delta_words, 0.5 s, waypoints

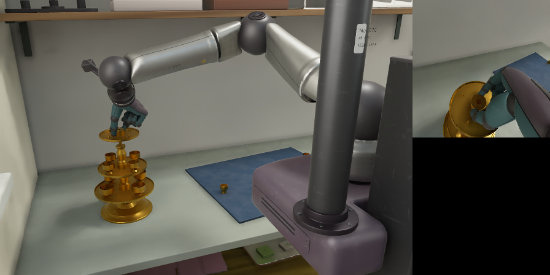R -247 311 946, -39 90 18, 44 1 90, 14, tips 15 26 124, 15 66 125, 7 45 63, -10 42 56, -22 41 51. Base. Camera 569, 0 34 94, 100 1 0

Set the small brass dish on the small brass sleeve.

R down 14 tipaway 0 close 14t502525492i504476491m500500500r500500500l501499500 B500500500
